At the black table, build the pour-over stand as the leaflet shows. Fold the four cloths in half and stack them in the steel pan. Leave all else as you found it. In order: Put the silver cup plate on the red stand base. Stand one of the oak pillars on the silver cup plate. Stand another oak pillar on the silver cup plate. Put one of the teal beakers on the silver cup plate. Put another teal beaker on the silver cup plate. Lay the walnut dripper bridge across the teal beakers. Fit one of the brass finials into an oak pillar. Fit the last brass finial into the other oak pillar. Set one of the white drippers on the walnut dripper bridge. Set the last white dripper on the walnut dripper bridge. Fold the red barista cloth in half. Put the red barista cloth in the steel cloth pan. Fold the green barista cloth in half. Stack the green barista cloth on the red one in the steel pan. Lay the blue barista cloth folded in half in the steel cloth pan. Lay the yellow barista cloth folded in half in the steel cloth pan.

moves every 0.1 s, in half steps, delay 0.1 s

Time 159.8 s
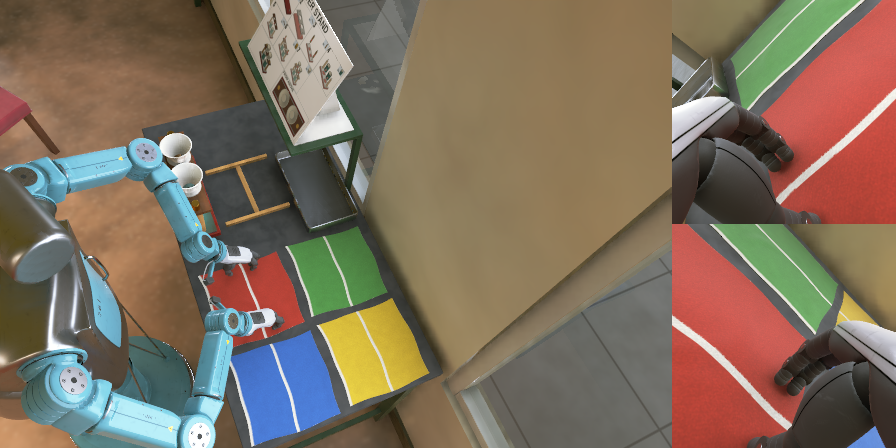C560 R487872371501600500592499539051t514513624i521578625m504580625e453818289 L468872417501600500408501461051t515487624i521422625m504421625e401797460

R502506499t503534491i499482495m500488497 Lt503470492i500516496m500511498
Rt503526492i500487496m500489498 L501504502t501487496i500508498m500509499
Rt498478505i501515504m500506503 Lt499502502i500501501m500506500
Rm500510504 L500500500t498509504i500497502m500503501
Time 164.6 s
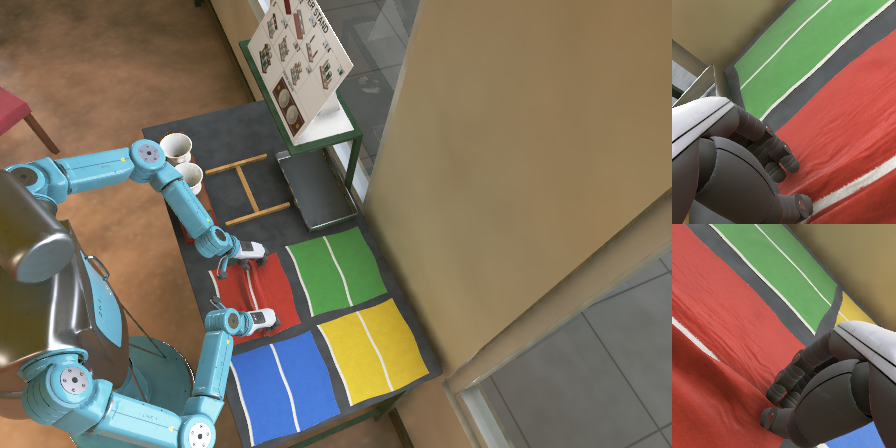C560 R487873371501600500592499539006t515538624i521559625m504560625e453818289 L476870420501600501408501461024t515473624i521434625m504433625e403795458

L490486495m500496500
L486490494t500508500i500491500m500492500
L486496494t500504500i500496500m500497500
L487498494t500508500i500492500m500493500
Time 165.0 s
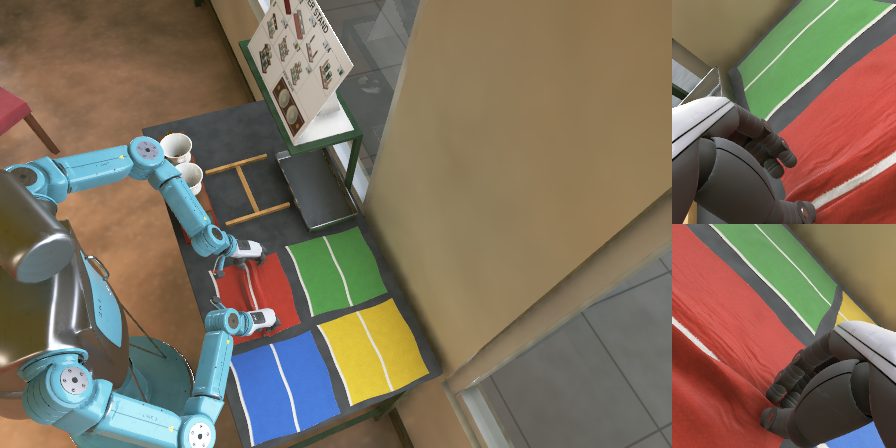C560 R487873371501600500592499539006t515538624i521559625m504560625e453818289 L474868420501600501408501461036t515479624i521428625m504427625e402795459

L489500493t500503500i500497500m500497500
L490500495t500508500i500493500m500493500
Lm500495500
L498500501
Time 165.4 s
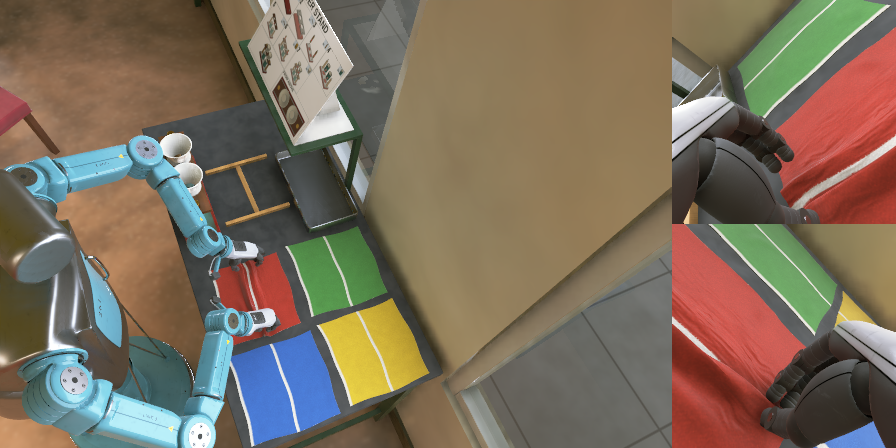C560 R487873371501600500592499539006t515538624i521559625m504560625e453818289 L472867418501600500408501461050t515485624i521421625m504421625e401795460

hold
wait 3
L499502498t501495500i500505500m500505500
L499504498t501491500m500502500
L499508496t500497500i500502500
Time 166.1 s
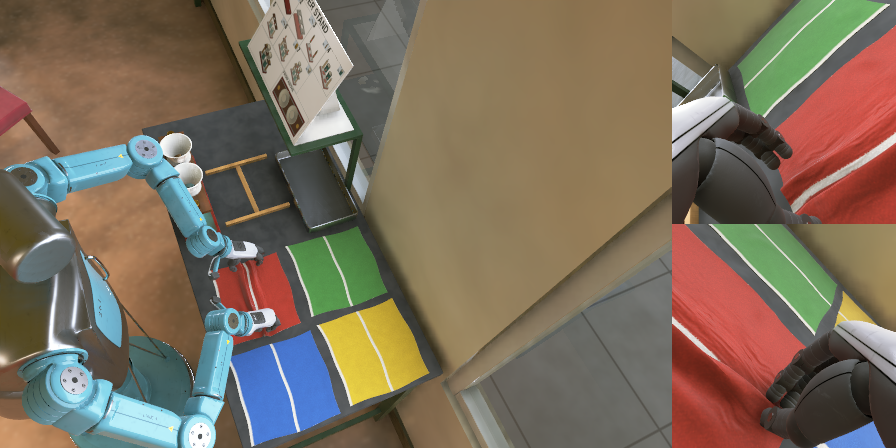C560 R487873371501600500592499539006t515538624i521559625m504560625e453818289 L471867418501600500408501461053t515488624i521420625m504419625e401795460

L499510496t500494500i500505500m500505500
L497510497t500491500i500510500m500511500
L497510499t500489500i500512500m500512500
L500510500t500496500i500503500m500501500
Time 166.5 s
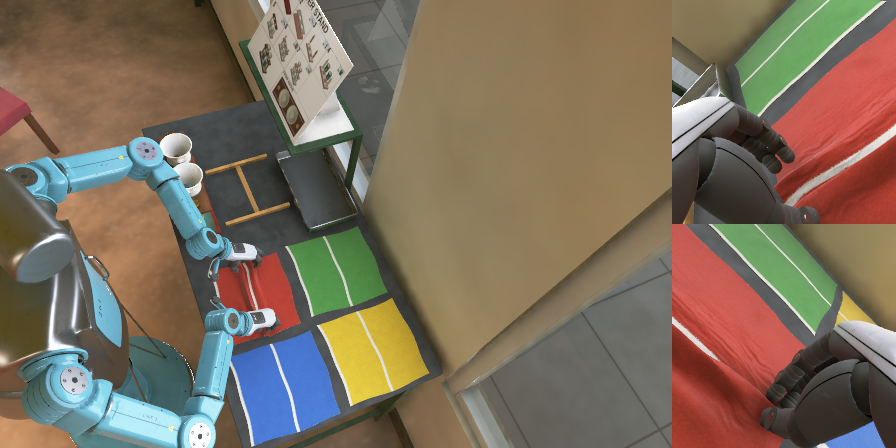C560 R487873371501600500592499539006t515538624i521559625m504560625e453818289 L471869418501600500408501461041t515481624i521426625m504425625e401796459

L502510499t501486497i499509498m500504499
L502508499t500498500i500502500m500504500e503498497
L500506500t500493498i500506499m500505499
Lt501484495i500512497m500508498
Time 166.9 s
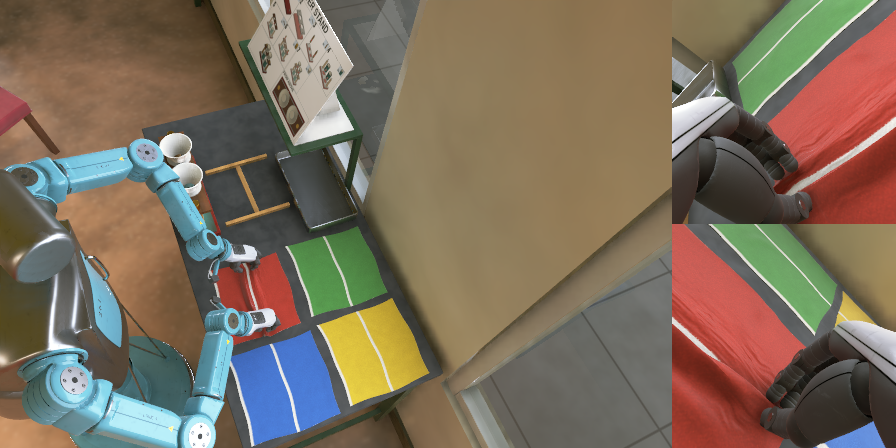C560 R487873371501600500592499539006t515538624i521559625m504560625e453818289 L471871418501600501408501461021t516469623i521435624m504431625e401797459

Lt502476491i499517495m500509497
Lt502485495i499511497m500506498
Lt500498500i500502500m500502500
Lt500504502i500500501
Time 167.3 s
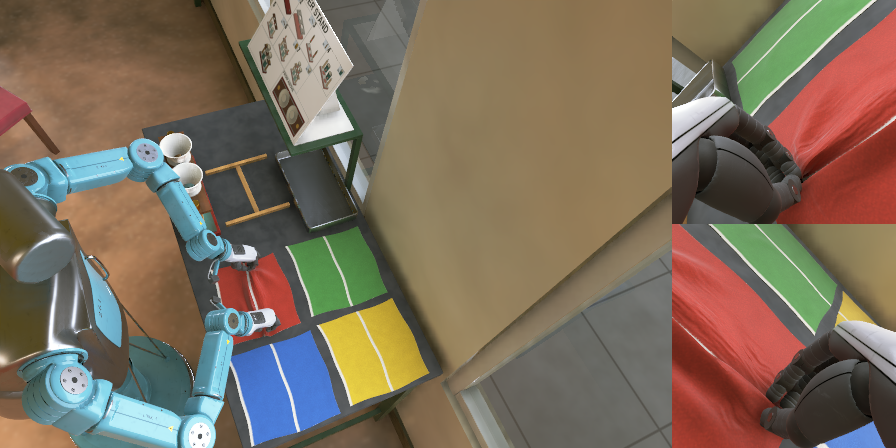C560 R487873371501600500592499539006t515538624i521559625m504560625e453818289 L471871418501600500408501461000t516455619i520445622m504441622e401797459

Lt500505503i500499501m500499502
Lt500506502
Lt500505502i501498501m500500501
hold
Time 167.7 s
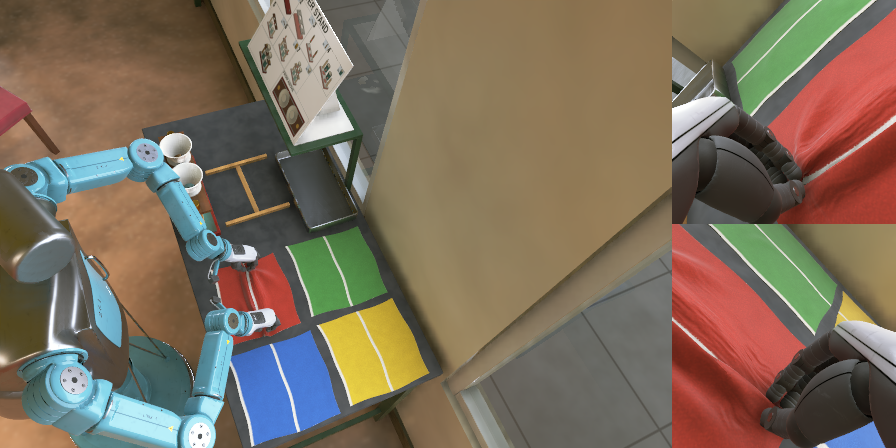C560 R487873371501600500592499539006t515538624i521559625m504560625e453818289 L471871418501600500408501461004t516461622i520445623m504440624e401797459

Lt499503501
Rt500498500 L500502500t500503501i500498501
R500506500t500497500m500499500 L500504500
Lt500502501i500498501m500499501
Rt500497501 L500504500
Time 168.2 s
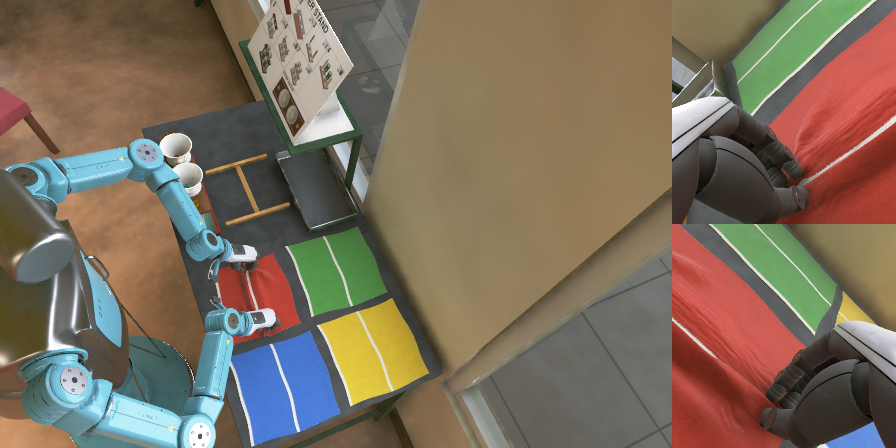C560 R487873371501600500592499539007t515537623i521558625m504560625e453818289 L471872418501600500408501461009t516465623i521442625m504440625e401797459

Rt500497501 L500504500
R497506499m500499501 Lt500499500i500501500m500501500
Rt500502501i500497501m500496501 L500504500t501491497i499507498m500504499
Rm500495500 Lt502480493i499513495m500508497
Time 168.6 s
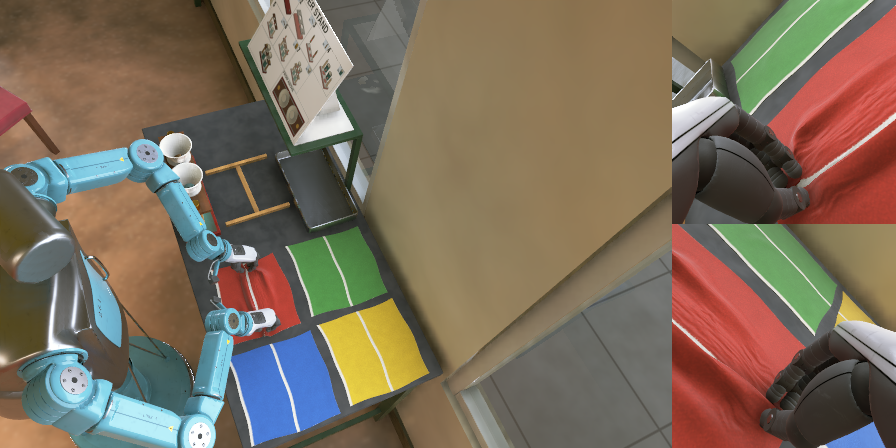C560 R487873371501600500592499539007t516537624i521558625m504559625e453818289 L471872418501600501408501461010t515465624i521442625m504439625e401797459

Rt500503501i500495500m500499500 Lt503472487i499519491m501511495
Rt500505500i500493499m500500499 L500504500i499515493
Rt500506499
R499506498t500507499i500494499 L500502500t503483491
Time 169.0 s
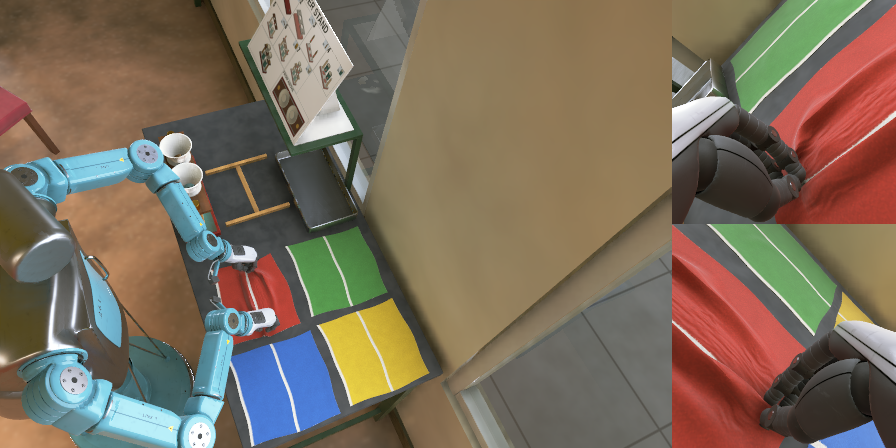C560 R487872371501600500592499539002t515539625i521554626m504558626e453818289 L471872418501600501408501461000t515452620i523448623m505448622e401797458

Rt500506498i499495498m500498499 L501504502i501517492m500505498
Rt501518493i498487495m500494498 Lt505482491
Rt503530486i498480490m500490496 L499506504
Rt504534483i498477489m501490496 Lm500505498
